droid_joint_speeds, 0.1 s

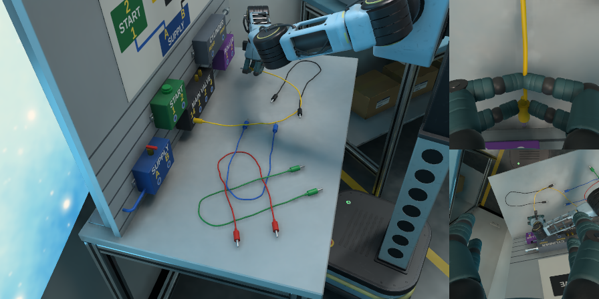R joints 164 18 -105 76 158 -115 -25, 279 -61 610, 0 0 -100, 0 100 0, 112, tips 19 -66 131, 19 66 131, -19 66 131, -19 -66 131. L joints 66 11 -85 69 64 -80 -22, 518 23 37, 6 1 -100, -16 99 0, 0, tips 18 4 106, 19 -5 106, -19 -12 107, -19 11 107. Torso joints 794. Base. Camera -96 1108 835, 43 -59 -68, -85 -53 -7

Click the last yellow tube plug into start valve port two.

[0.00, 0.01, 0.00, 0.01, 0.00, 0.00, 0.00, 0.00, 0.000, 0.000, 0.000, 0.000, 0.000, 0.000, 0.000, 0.000, 0.000, 0.000, 0.000, 0.000, -0.01, 0.92, 0.17, 0.98, 0.10, -0.19, 0.06, 1.00, 0.000, 0.000, 0.000, 0.000, 0.000, 0.000, 0.000, 0.000, 0.000, 0.000, 0.000, 0.000, 0.000, 0.000, 0.000, 0.00]
